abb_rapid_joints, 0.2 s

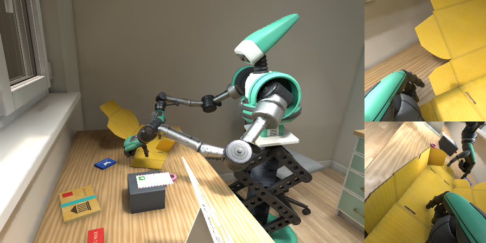R joints 56 28 -37 76 79 -86 -63, 555 -122 16, 0 0 -100, 0 100 0, 58, tips 16 -3 124, 15 96 126, 6 44 74, -10 40 66, -22 39 59. L joints 46 37 -29 86 56 -61 23, 629 190 34, -3 -41 -91, -100 8 0, 57, tips 15 2 124, 15 -96 126, 6 -44 74, -9 -41 66, -21 -39 59. Torso joints 197. Base. Camera 408 1104 495, 2 -95 -31, -100 -3 5
T_ROB_R: MoveAbsJ [55.7,28.2,-36.9,76.4,78.8,-85.8,-63.4], vmax, fine, tool0;
T_ROB_R: g_MoveTo 57.8;
T_ROB_R: Set_thumb [15.8,-2.7,124.2];
T_ROB_R: Set_index [14.6,96.1,125.8];
T_ROB_R: Set_middle [6.0,43.9,73.8];
T_ROB_R: Set_ring [-9.7,39.9,66.0];
T_ROB_R: Set_little [-21.8,39.5,59.3];
T_ROB_L: MoveAbsJ [45.9,36.9,-28.5,86.3,56.5,-61.3,23.0], vmax, fine, tool0;
T_ROB_L: g_MoveTo 56.6;
T_ROB_L: Set_thumb [15.2,1.9,124.3];
T_ROB_L: Set_index [14.6,-95.9,125.8];
T_ROB_L: Set_middle [6.2,-43.6,74.3];
T_ROB_L: Set_ring [-9.5,-40.6,66.4];
T_ROB_L: Set_little [-21.3,-39.3,59.4];
Set_torso [197.1];
Set_base [0.0,0.0,0.0];

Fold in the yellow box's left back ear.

T_ROB_R: MoveAbsJ [55.4,27.8,-37.5,75.1,78.4,-85.4,-64.5], vmax, fine, tool0;
T_ROB_R: g_MoveTo 55.5;
T_ROB_R: Set_thumb [10.8,-0.8,125.2];
T_ROB_R: Set_index [15.7,95.6,126.1];
T_ROB_R: Set_middle [6.1,43.9,73.0];
T_ROB_R: Set_ring [-10.5,40.0,65.9];
T_ROB_R: Set_little [-21.6,39.5,59.3];
T_ROB_L: MoveAbsJ [47.9,33.8,-30.0,81.8,57.9,-59.0,16.8], vmax, fine, tool0;
T_ROB_L: g_MoveTo 56.8;
T_ROB_L: Set_thumb [15.0,1.8,124.3];
T_ROB_L: Set_middle [6.2,-43.2,74.4];
T_ROB_L: Set_ring [-9.5,-40.6,66.5];
T_ROB_L: Set_little [-21.6,-38.6,60.0];
Set_base [0.2,0.0,0.0];
